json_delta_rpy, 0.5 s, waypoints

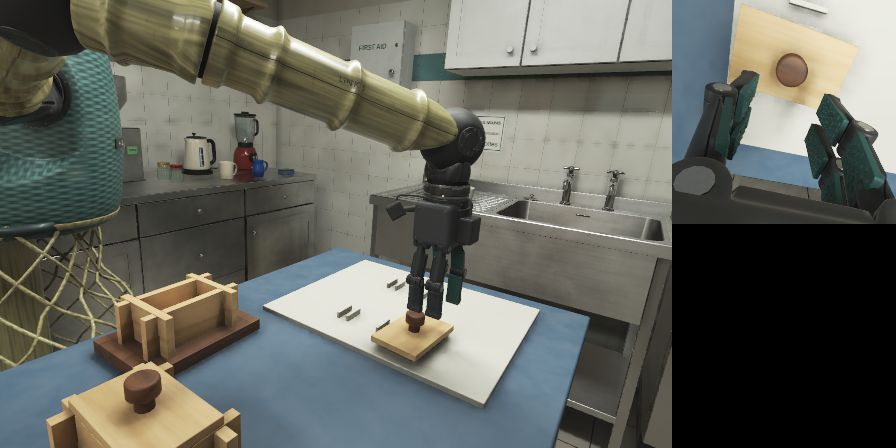R 799 -642 100, 1 -1 -100, 79 61 0, 54. Base. Camera 524 -1144 349, 22 94 -25, 98 -21 4

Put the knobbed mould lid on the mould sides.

{"arm": {"position": {"x": -18.5, "y": 21.7, "z": -0.1}, "rotation": {"roll": 0.5, "pitch": 0.2, "yaw": -1.0}}, "base": {"forward": 0.0, "left": 0.1, "turn_left": 0.0}}
